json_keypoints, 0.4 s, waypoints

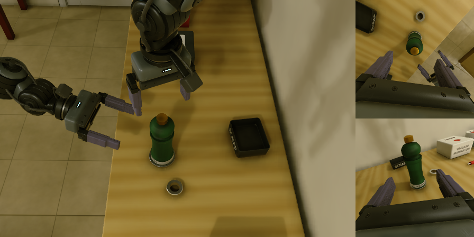R 358 62 956, 70 70 -18, 71 -71 0, 94. L 425 132 1086, 0 0 -100, -10 -99 0, 94. Base. Camera 786 -61 1589, -49 32 -81, 50 86 4
{"right": {"points": [274.9, -21.5, 977.6, 317.9, 102.3, 956.4, 398.6, 21.9, 956.5]}, "left": {"points": [425.3, 131.5, 1206.5, 419.2, 74.8, 1086.5, 430.9, 188.2, 1086.4]}, "base": [0.0, 0.0, 0.000]}

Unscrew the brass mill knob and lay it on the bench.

{"right": {"points": [286.5, -9.2, 974.8, 330.5, 113.7, 953.5, 409.1, 35.3, 953.3]}, "left": {"points": [425.3, 130.3, 1206.3, 411.9, 95.6, 1086.4, 438.6, 164.7, 1086.3]}, "base": [0.0, 0.1, 0.000]}
